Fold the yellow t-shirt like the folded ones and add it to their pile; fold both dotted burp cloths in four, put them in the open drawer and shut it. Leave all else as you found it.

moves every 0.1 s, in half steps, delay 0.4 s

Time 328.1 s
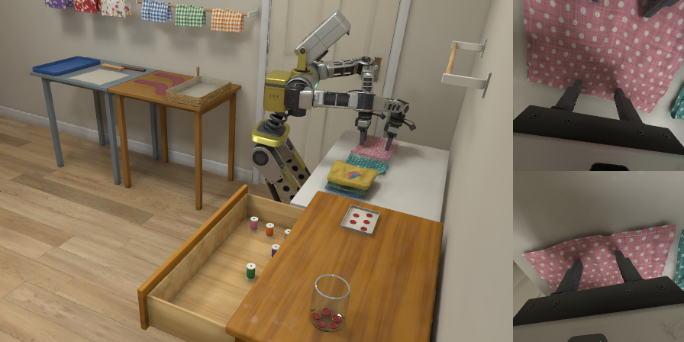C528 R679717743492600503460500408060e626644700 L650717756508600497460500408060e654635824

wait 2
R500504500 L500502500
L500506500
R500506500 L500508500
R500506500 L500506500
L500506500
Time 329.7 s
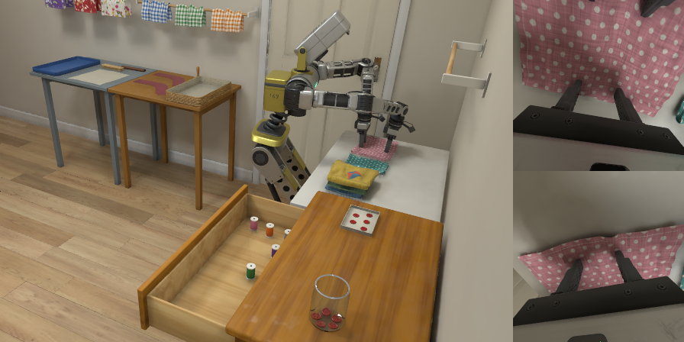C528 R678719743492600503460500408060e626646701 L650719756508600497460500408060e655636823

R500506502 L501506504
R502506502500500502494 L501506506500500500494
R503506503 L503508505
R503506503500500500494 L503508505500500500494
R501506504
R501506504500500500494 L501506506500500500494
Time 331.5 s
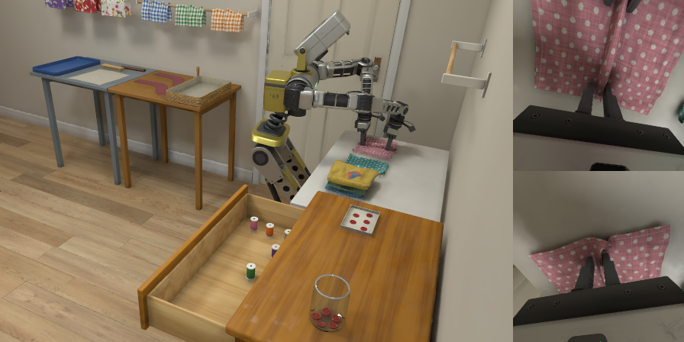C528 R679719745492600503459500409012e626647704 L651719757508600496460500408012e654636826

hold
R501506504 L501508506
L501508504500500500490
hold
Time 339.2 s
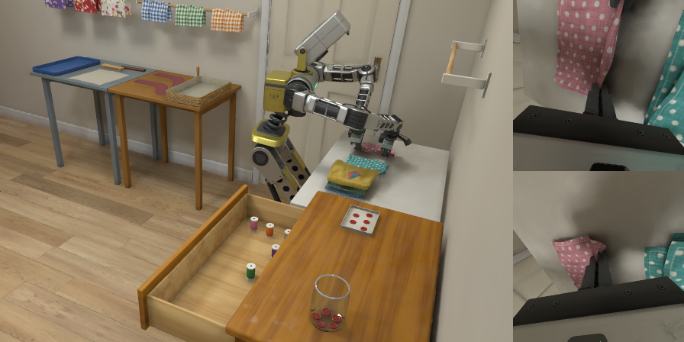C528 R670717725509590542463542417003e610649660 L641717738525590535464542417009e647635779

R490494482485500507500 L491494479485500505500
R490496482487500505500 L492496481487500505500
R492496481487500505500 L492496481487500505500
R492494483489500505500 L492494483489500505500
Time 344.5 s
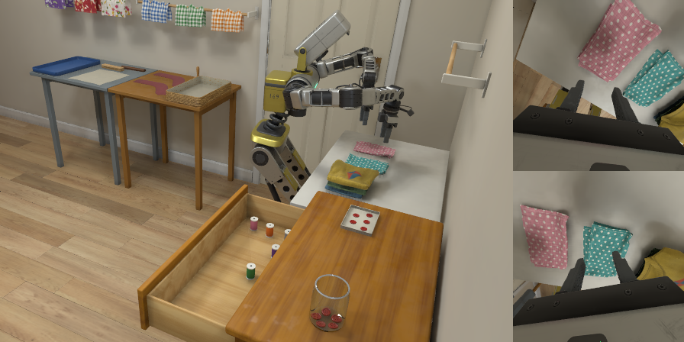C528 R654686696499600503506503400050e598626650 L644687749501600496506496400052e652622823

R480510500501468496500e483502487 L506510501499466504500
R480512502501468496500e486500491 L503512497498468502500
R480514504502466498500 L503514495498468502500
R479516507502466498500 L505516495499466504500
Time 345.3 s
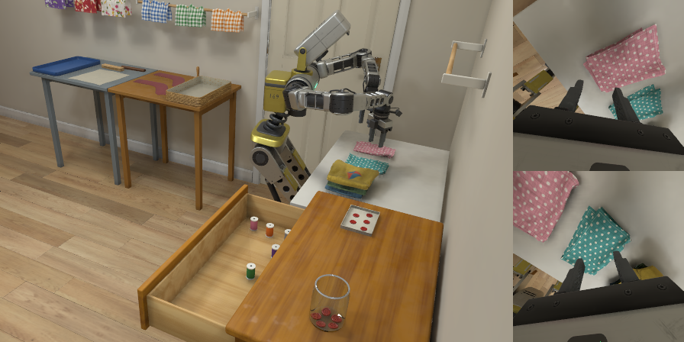C528 R645691694503600506553504415053e590629643 L648691752497600494553497415055e652625826

R474526510502466498500 L504524489499466504500e503504487
R472526512502466498500 L505526487499468504500
R470526513502468498500 L504526483498468502500
R474526512502472498500 L502526483498470502500
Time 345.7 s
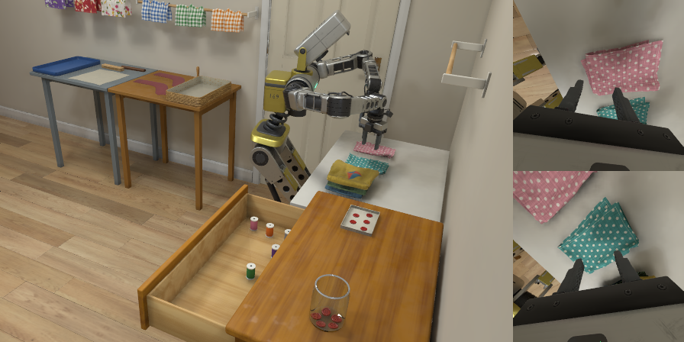C528 R640696696504600507572502430056e587631642 L649696750497600493572498431055e653627824

R477522509500476498500 L500520484498476502500
R481516508500482498500 L501516487500482502500
R487510507500486498500 L502512489500486500500
R493506504
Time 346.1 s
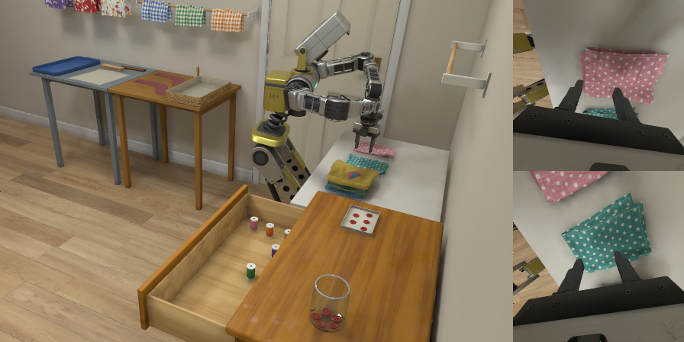C528 R633702699504600509587501451056e585634640 L650702746496600491587500451055e654629821

hold
hold
hold
R502508500 L500508500
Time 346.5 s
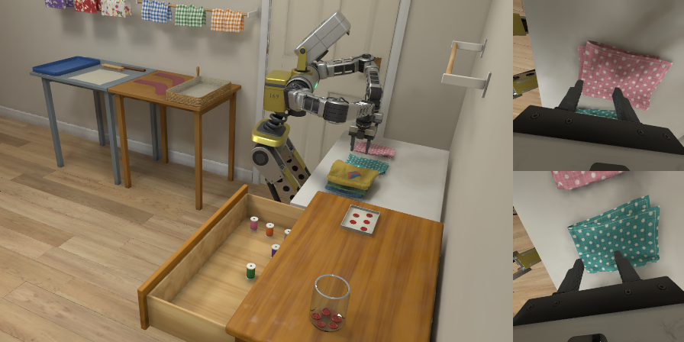C528 R631704700504600509591500459056e585635640 L650704744496600491591500459055e654630819

R502518500 L500518500
R502526500502500500500 L502528500
R502532500 L504532499
R500536500 L502534498
R500536500 L502534500
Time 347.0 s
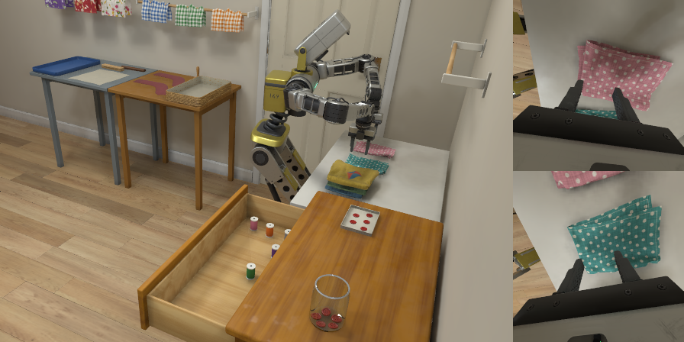C528 R631706700504600509591500458056e585636640 L650706745496600491591500458055e654631819

R502530500e507504503 L502530500
R502526500e504504501 L502526500498500502500
R502518500 L502520500
R500514500 L500514500
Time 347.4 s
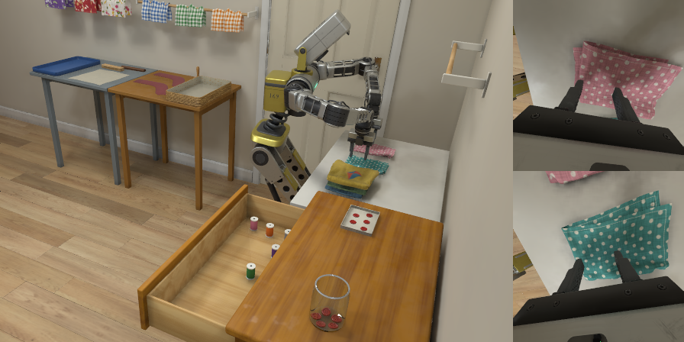C528 R631713700504599510591500458056e586640640 L651713744496600491591500458055e655635818

R500506500 L500506500
hold
hold
hold
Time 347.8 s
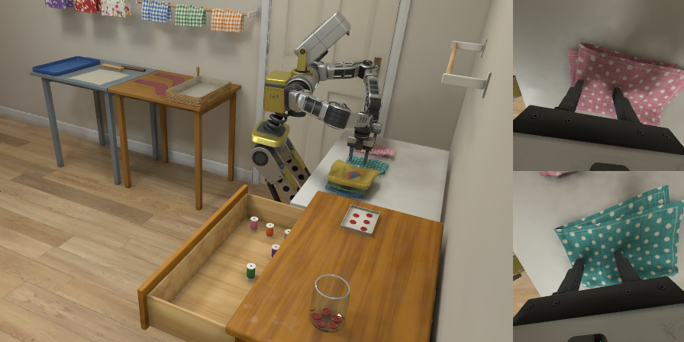C528 R632717700504599510591500458056e587641640 L651717744495599490591500458055e655638817

R500502500
R500504500 L502504500
R500506500 L502506500
R500506500 L500508500
R500506500 L498508498
R500506500 L500508498
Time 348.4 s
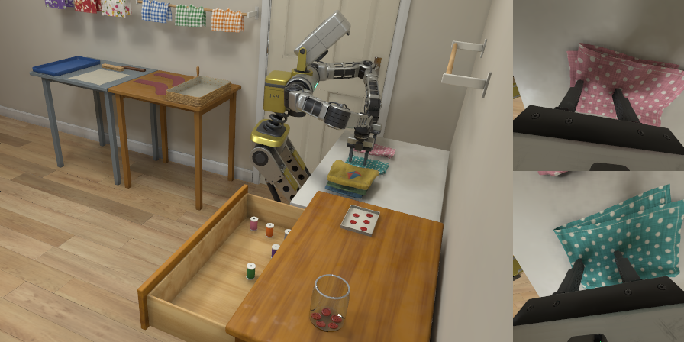C528 R632718700504599510591500458056e587641640 L651718744495599490591500458055e655638817

L500508500
hold
hold
hold
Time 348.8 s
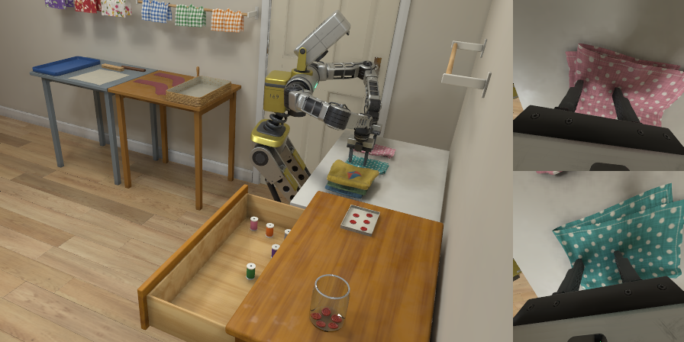C528 R632718700505599510591500458056e587641640 L651719744495599490591500458055e655638817

R502506498500500502493 L500506500500500500495
R503506497 L502506498
R503506497500500500493 L503506497500500500493
R503506497 L503506497
R503506497500500500493 L504506499500500500493
R505506497 L505506497
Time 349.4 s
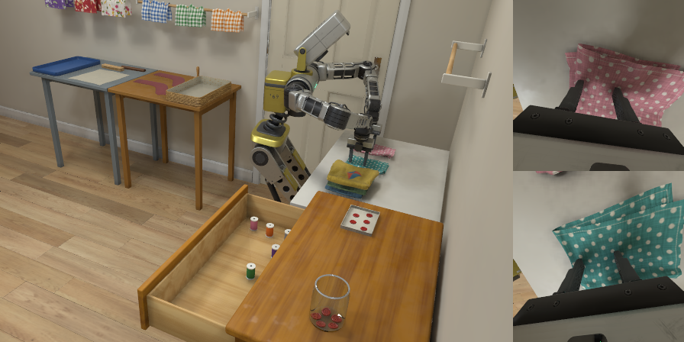C528 R632719700504599510591500458049e588642640 L651719744495599490591500458050e655639817

R505506497500500502493 L505506497500500500492
R505506497 L505506497
R505506497500500500493 L506506499500500500493
R505506497 L506506499
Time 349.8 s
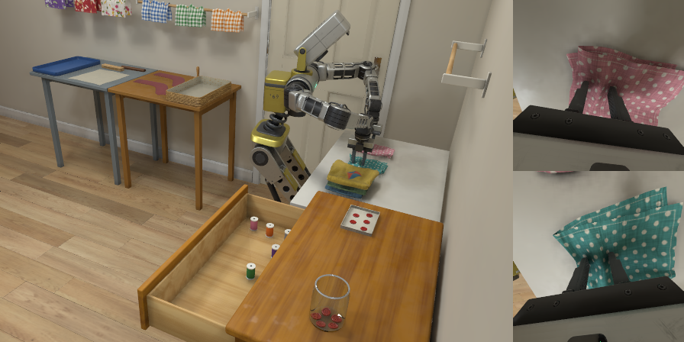C528 R632719700504599510591500458036e588642640 L652719744495599490591500458036e655639816

R505506497500500500493 L506508499500500500493
R505508495 L505508497
R505508495500500500494 L506508499500500500494
R507506494 L506508499
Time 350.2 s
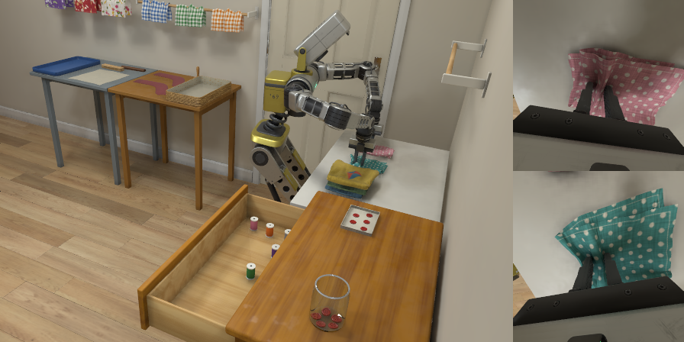C528 R633718699504599510591500458022e588642641 L653719743496599490591500459021e655639816

R507508496500500500495 L504508499500500500496
R507508496 L506508499
R505508497500500500497 L506508499500500500497
R505508497 L505508497
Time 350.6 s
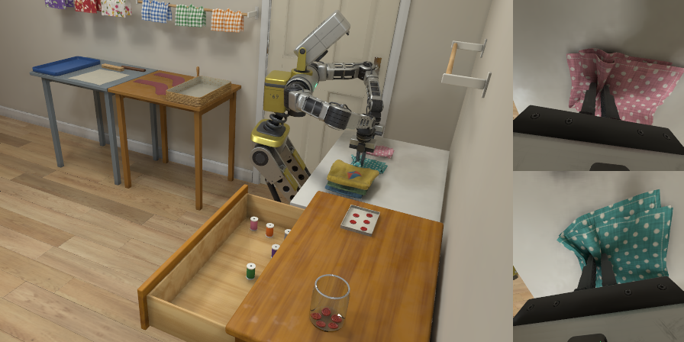C528 R634718699504599510591500458011e588642641 L654719743496599490591500459010e655639816

hold
R503506497 L504508499
hold
hold
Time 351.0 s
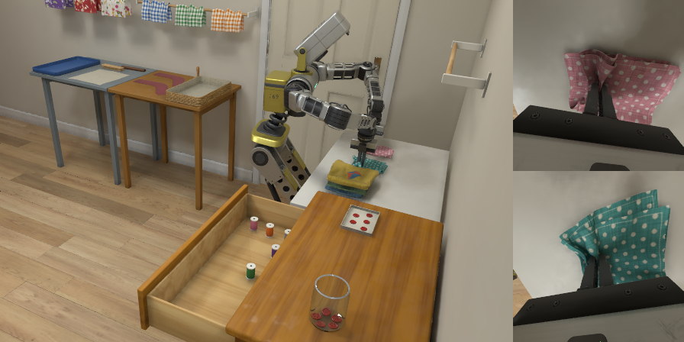C528 R635718698504599510591500458005e588642641 L654719742496599490591500459004e655639815

hold
R502500498 L502502500
R502494498 L502494500
R503484497498500500500 L504484499
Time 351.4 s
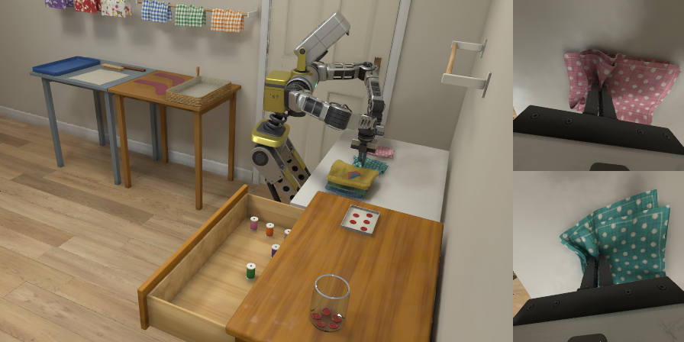C528 R636718698504599510591500458005e588642641 L655719742496599490591500459004e655639815

R505474497 L506474499
R506470499 L506470499502500502500
R507472496 L507470496
R507472496 L507470496
R509474496 L509472496
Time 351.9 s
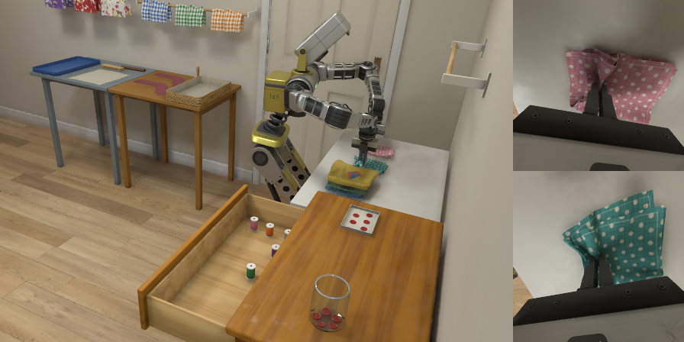C528 R636715698504599509591500458005e588640641 L656716742496599490591500458004e655638816

R509476496 L509476496
R509478496 L507480496
R505484497 L505486497
R503490497 L505490497
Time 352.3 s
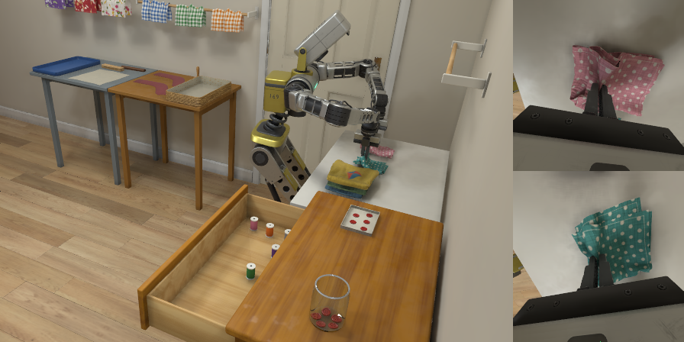C528 R638709697504599509591500458005e587638641 L658709741495599491591501459004e655635815

R502494500
R502498500
hold
hold
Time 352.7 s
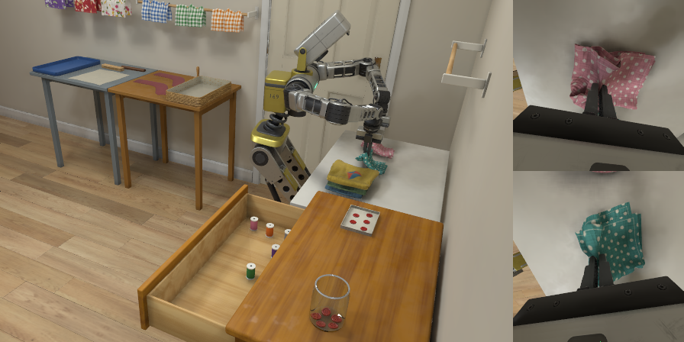C528 R639706696504599509591500458005e587637641 L659706740495599491591501459004e655634815

hold
R504490499 L503490497
R511478495 L511478493
R517466492500500498500 L517464492498500498500
R519460492 L519458492
R517456494e501476504 L517454492
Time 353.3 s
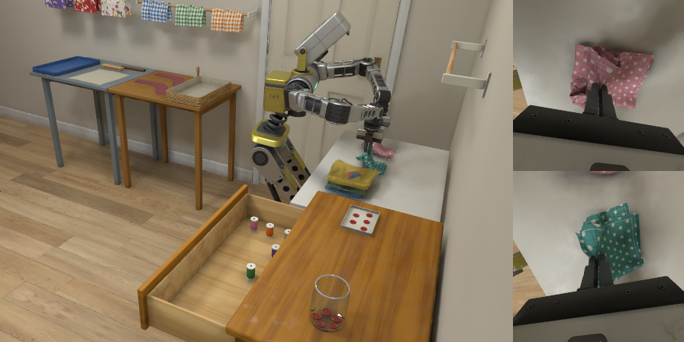C528 R639705696504599509591500458005e587636641 L659706740495599491591501459004e655633815

R513454495 L512454491
R509454496 L509452494
R507454496 L507452496
R505452497 L506452499
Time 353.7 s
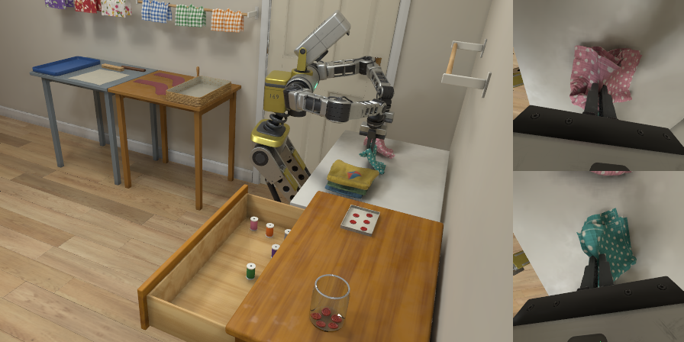C528 R643697695505599509591499458005e588633641 L662697738496599490591500459004e654630814

R503452497 L504452499
R503456497 L504456499e493474497
R502462500 L502462498
R502472500 L502472500
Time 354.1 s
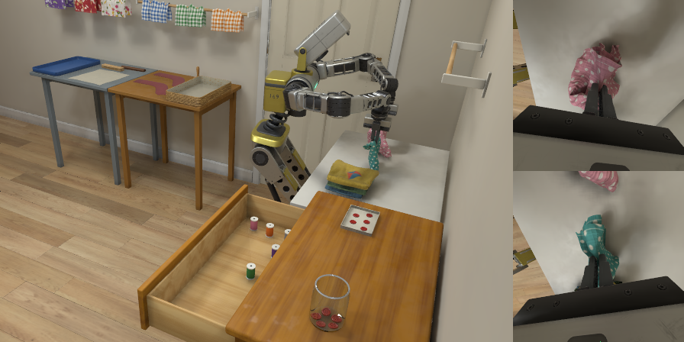C528 R645687694505599509591500458005e587629642 L664687737496599490591500458004e653626814

R500480500 L500480500
L500490500
R500496500
hold
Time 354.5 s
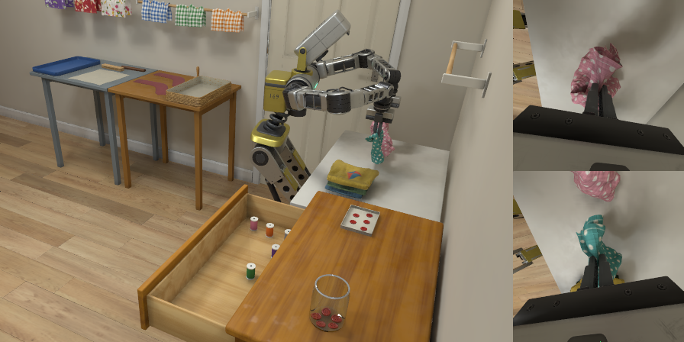C528 R645679694505599509591499459005e587626643 L665679737496599490591500458004e652622813

hold
hold
hold
hold
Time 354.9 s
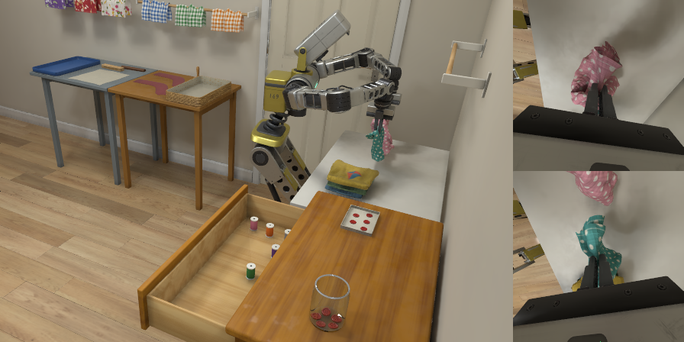C528 R645677694505599509591500458005e587626643 L665677737496599490591500458004e652621813

hold
hold
hold
hold
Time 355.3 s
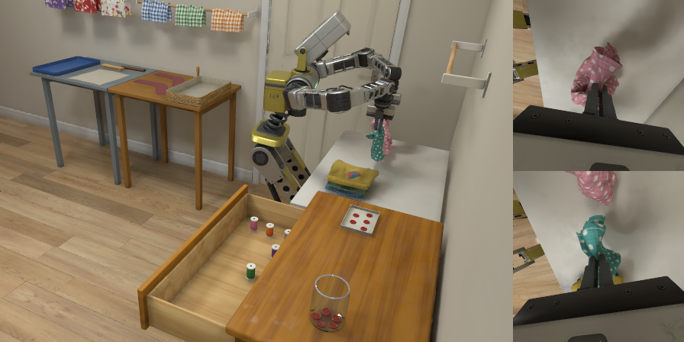C528 R645677694505599509591500458005e587626643 L665677737496599490591500458004e652621813

hold
hold
hold
hold
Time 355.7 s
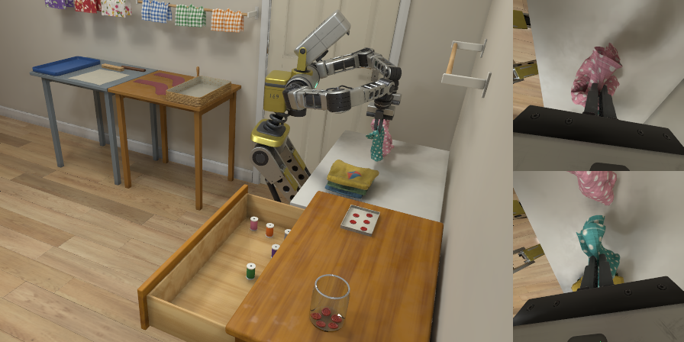C528 R645677694505599509591500458005e587626643 L665677737496599490591500458004e652621813

hold
hold
hold
hold
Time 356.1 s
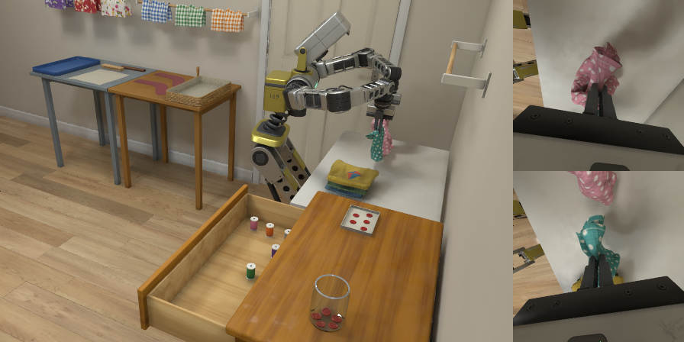C528 R645677694505599509591500458005e587626643 L665677737496599490591500458004e652621813

hold
R504494501500506500500 L505492515500508500500
R509486504500514500500 L511486532500514500500
R512476508500520500500 L516478552500520500500
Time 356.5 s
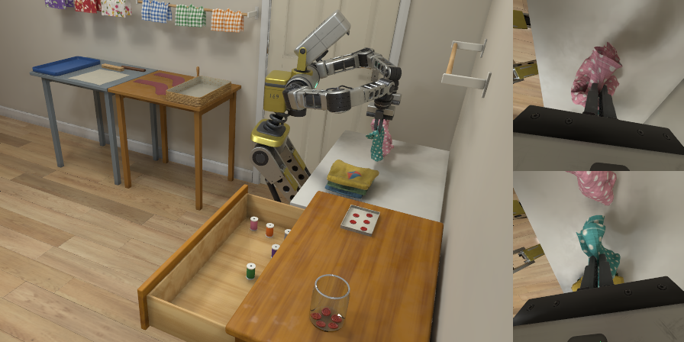C528 R645677693505599509591500458005e587626643 L665677737496599490591500458004e652621813

R514472507500524500500 L518474562500524500500
R516472509500528500500 L518472564500528500500
R517474511500528500500 L518474562502528500500
R517476511500528500500 L517478560502528500500
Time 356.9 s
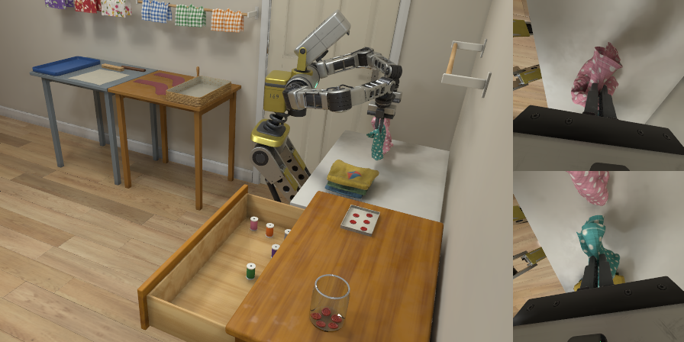C528 R647674694505599509587500451005e588624644 L667674743495599490587500451004e652621819

R515478511502528500500e509480514 L516480556502528500500
R515482513502528500500 L516482552500528500500
R515484513500528500500 L513482548500528500500
R517486513500530500500 L512486546500528500500
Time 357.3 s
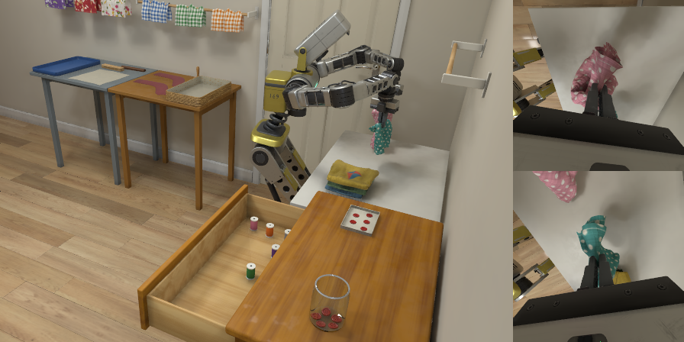C528 R650669696507599508575500434005e591621647 L670669757494599492575500434004e650621829

R518488515500530500500 L511488543502530500500
R516490517500530500500 L511490541502530500500e492498520
R516490517500530500500 L511490539500532500500e490496521
R516488519500532500500 L509490539500532500500
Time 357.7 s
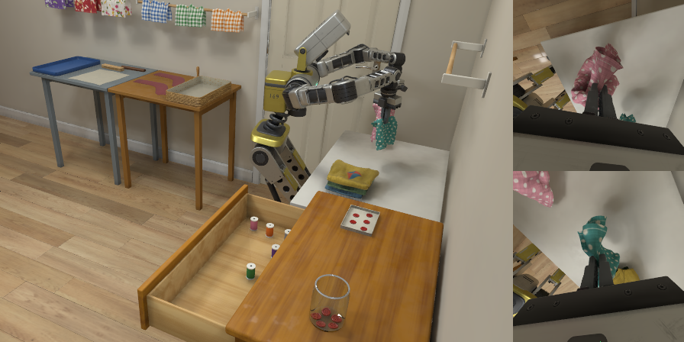C528 R654665699508599507560500420005e593617650 L673665767492599493560499420004e648622836

R517490521500532500500 L508490537500530500500
R519492520500532500500 L508490535500530500500
R519492520500530500500 L507492533500532500500
R519494522500530500500 L507494531502532500500
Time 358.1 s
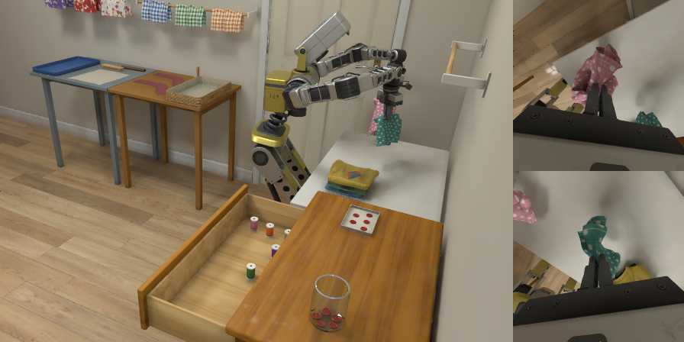C528 R657663703510599505541500409005e597615654 L675663776491599496540500408004e647622840

R518494525500530498500 L505496530502530502500
R515496521500528498500 L503496524500526502500
R514498517500524500500 L502498518500524500500
R511500514500518500500 L503500512500518500500
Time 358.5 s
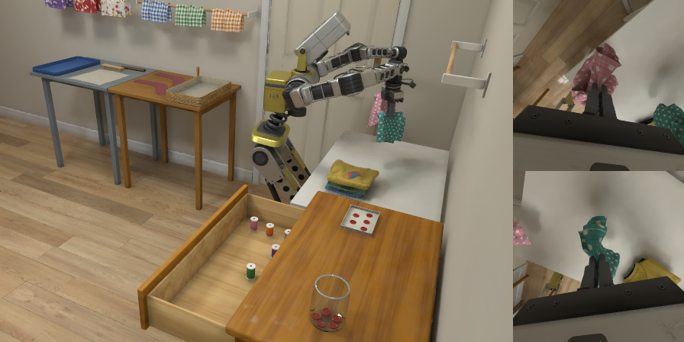C528 R662661708510599502516500401005e601613659 L677661784490600498516500401004e645623844

R507500511500512500500e507490515 L502500508500512500500
R503500505500506500500 L501498504500506500500
hold
R500500500
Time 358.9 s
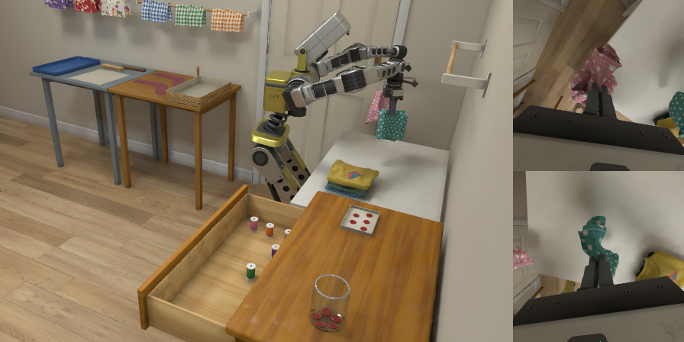C528 R664661711511599500502500400005e604611664 L678661787490599500501500400004e645623846

hold
hold
hold
R500498500
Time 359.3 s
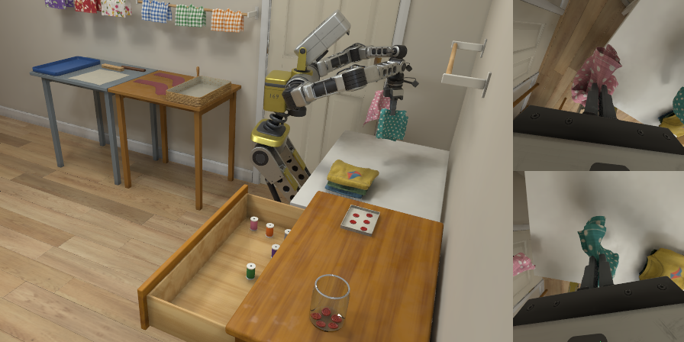C528 R665661712511599500499500400005e604610665 L678661787490599500499500400004e645623846

hold
hold
hold
hold
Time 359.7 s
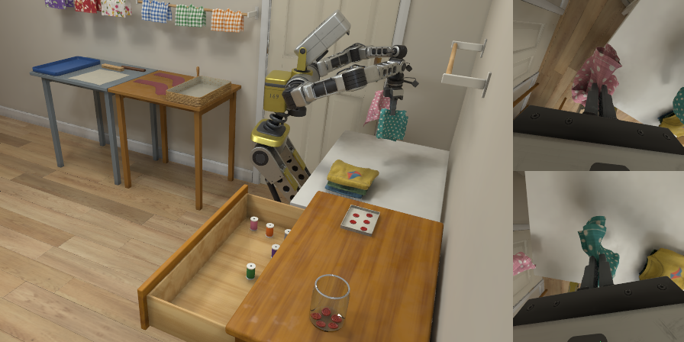C528 R665661712511599500499500400005e604610665 L678661787490599500499500400004e645623846

hold
B498500496
B492500486
B483500473
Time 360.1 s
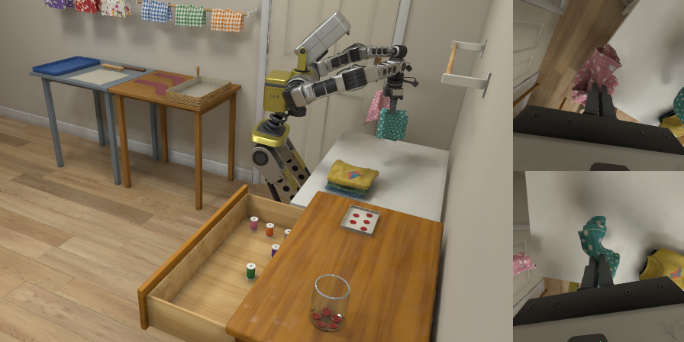C528 R665661712511599500499500400005e604610665 L678661787490599500499500400004e645623846

L498500498 B474501459
R498498498 L498498498500502498500 B466502447
R498498498500502500500 L500500498 B461502438
B457502431
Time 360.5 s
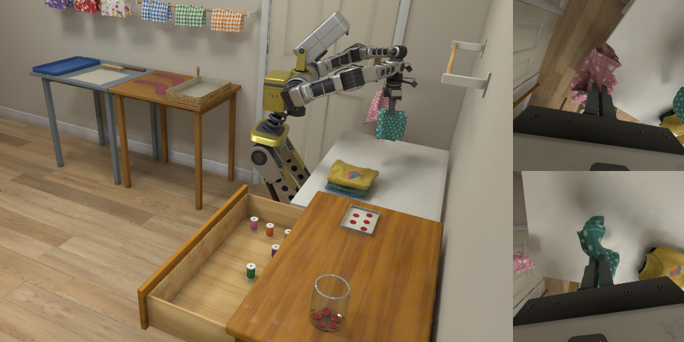C528 R660661709510599500495500400005e597610664 L676661783489599501495500400004e645623843

B454503426
B452504423
L498498500 B452504424
R500500500 B455503428
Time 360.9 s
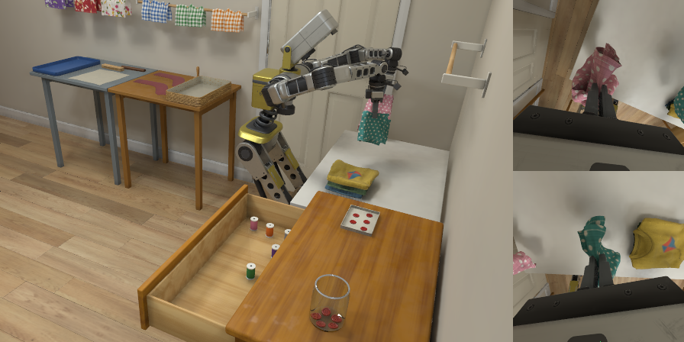C528 R633661696510599498477500403005e564610663 L663661767490600502477500403004e643623831

B459502434
B464502442
B470502453
R502500502 L502502502 B478501465
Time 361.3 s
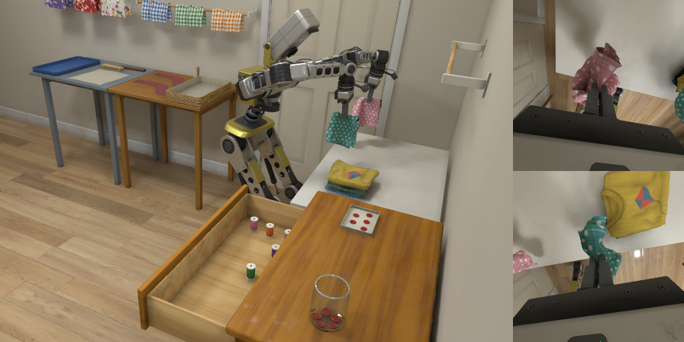C528 R598661688510599496456500410005e523610671 L642661750491600504456500410004e637623817

B487500478
L502502502500500502500 B495500490
R504500501 L502500502 B500500494
R502500502 B502500490
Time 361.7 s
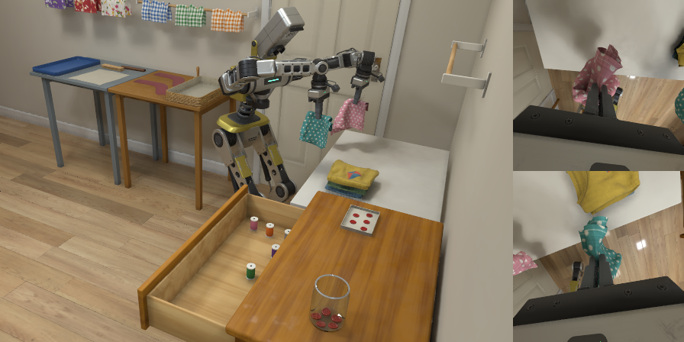C528 R574660687509599494444500417005e498610681 L627661743492600505443500418004e632623809

R500500500500500500500 B502500480
B502500471
L500500498 B502500463
R498500498 L500500498 B502500456
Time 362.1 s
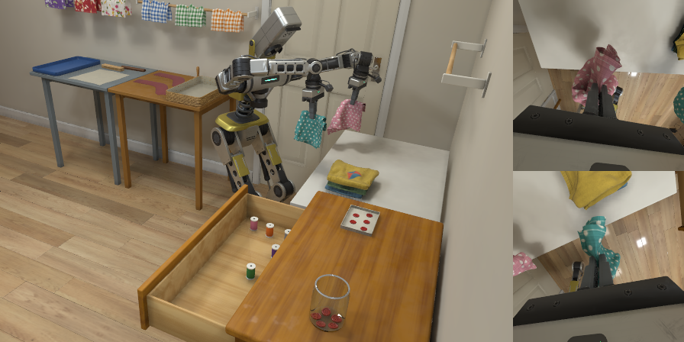C528 R571661686508599494441500419005e494610683 L625661740491599506441499419004e632624807

B503500449
B504500443
B504499437
B504499431
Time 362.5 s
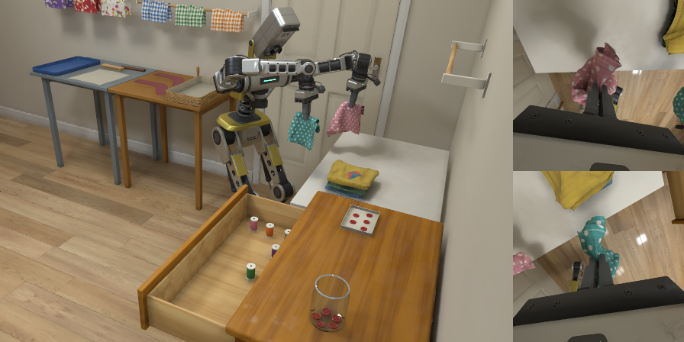C528 R560661680508599493433500425005e484610684 L620661727492599507433500426004e633623793

L498500498 B505500426
B505500423
R500500500 B505500420
R498500500 B506499418
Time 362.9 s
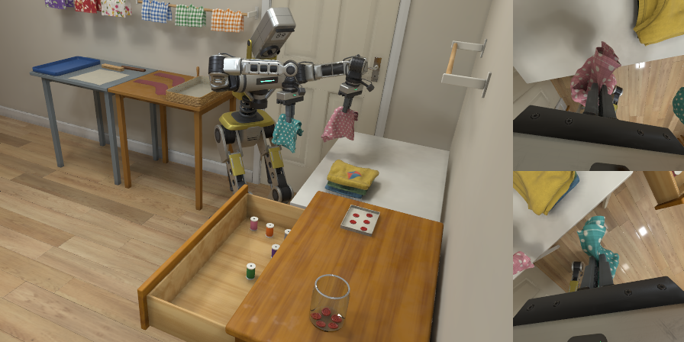C528 R539661671507599492421500439005e465610689 L607661707493599508421500439004e632623769

B506499416
B506500415
B505500415
B505500416
